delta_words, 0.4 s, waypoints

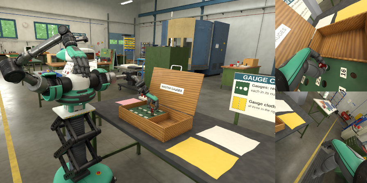R -276 132 854, 0 100 0, 75 0 -66, 96, tips 15 -12 123, 21 106 124, 4 106 125, -13 107 122, -28 104 102. L 130 466 1264, 1 100 -2, -98 1 18, 9, tips 15 -31 124, 23 -54 125, 7 -57 125, -10 -43 56, -22 -42 51. Base. Camera 573, 1 25 97, 100 -3 0

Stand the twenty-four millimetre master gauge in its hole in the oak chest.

R right 0 L down 5 close 9t501484495i499507497m499508496r500501500l501500501 B499499500
